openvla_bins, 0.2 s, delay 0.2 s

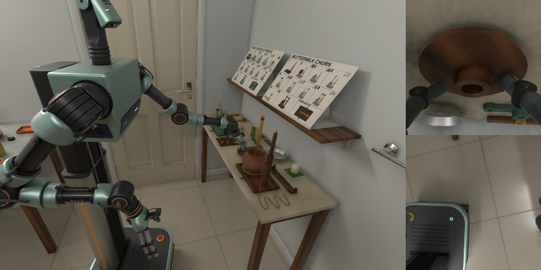R -180 383 766, 35 81 48, 8 48 -87, 126, tips 0 -75 146, 12 74 147, -12 74 147. L 279 97 1346, 46 71 53, -25 -47 85, 77, tips 0 37 145, 12 -79 144, -12 -36 146. Base. Camera 758, 3 -88 -48

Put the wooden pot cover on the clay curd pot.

128 128 128 128 128 128 255 128 128 128 128 128 128 128 128 128 129 128 128 128 126 127 156 128 128 128 128 128 128 128 128 128 128 128 128
